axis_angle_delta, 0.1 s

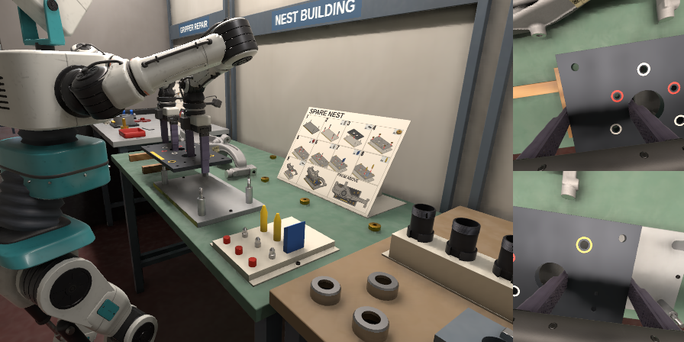R 378 -206 87, 0 0 -100, -41 -91 0, 99. L 485 33 86, 0 0 -100, -41 -91 0, 97. Base. Camera -378 -909 384, 81 51 -30, 53 -85 0

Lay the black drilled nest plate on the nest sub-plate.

right position: -1.0 -2.3 0.2; rotation: -0.02 1.00 0.02 0.4; gripper: 8.9
left position: -1.0 -2.4 0.4; rotation: -0.89 -0.45 0.03 0.6; gripper: 8.7
base: 0.0 0.0 0.0
